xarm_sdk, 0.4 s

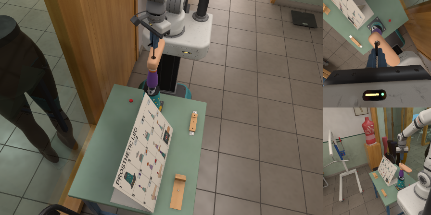R 380 -19 459, 0 -1 -100, -58 -82 1, 4. Base. Camera 1109 108 1105, -56 -5 -82, -19 98 6
arm.set_servo_cartesian([379.7, -18.9, 459.3, 179.6, 0.0, -35.3])
arm.set_gripper_position(32)
base.move(0.0, 0.0, 0.0)

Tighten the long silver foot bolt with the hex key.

arm.set_servo_cartesian([379.3, -18.9, 459.4, 179.6, 0.5, 15.9])
arm.set_gripper_position(0)
